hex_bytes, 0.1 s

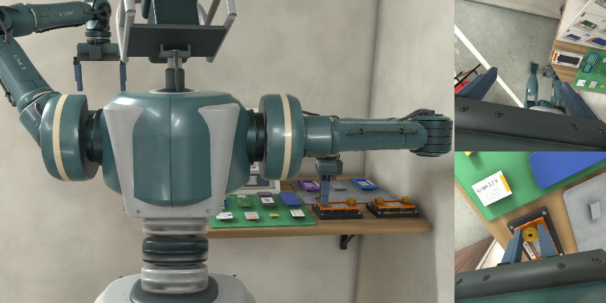R 280 413 1142, 0 100 0, 12 0 99, 26. L -356 105 1205, 0 100 0, 100 0 4, 110. Base. Camera 1312, 0 23 97, 100 -1 0

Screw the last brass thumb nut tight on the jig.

8008008007FD800955AC3800800800800800800000800800800
